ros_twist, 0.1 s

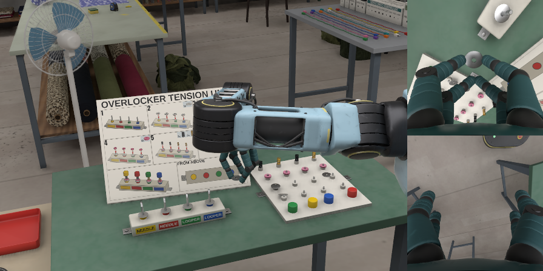R 360 -307 279, 0 0 -100, 0 100 0, 112, tips 19 -66 131, 19 66 131, -19 66 131, -19 -66 131. L 361 461 111, 0 -1 -100, 64 77 -1, 21, tips 19 17 131, 19 -20 131, -19 -6 131, -19 6 130. Base. Camera -801 492 770, 90 5 -42, 3 -100 -5

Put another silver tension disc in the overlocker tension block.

right_twist: {linear: {x: 0.000, y: 0.000, z: 0.000}, angular: {x: 0.00, y: 0.00, z: 0.00}}
right_gripper: {position: 0.112}
right_thumb: {thumb_x: 0.000, thumb_y: 0.000, thumb_z: 0.000}
right_index: {index_x: 0.000, index_y: 0.000, index_z: 0.000}
right_middle: {middle_x: 0.000, middle_y: 0.000, middle_z: 0.000}
right_ring: {ring_x: 0.000, ring_y: 0.000, ring_z: 0.000}
left_twist: {linear: {x: -0.065, y: 0.198, z: -0.006}, angular: {x: 0.04, y: 0.01, z: -0.68}}
left_gripper: {position: 0.006}
left_thumb: {thumb_x: 0.000, thumb_y: 0.000, thumb_z: 0.000}
left_index: {index_x: 0.000, index_y: 0.000, index_z: 0.000}
left_middle: {middle_x: 0.000, middle_y: 0.000, middle_z: 0.000}
left_ring: {ring_x: 0.000, ring_y: 0.000, ring_z: 0.000}
cmd_vel: {linear: {x: 0.000, y: 0.000}, angular: {z: 0.00}}
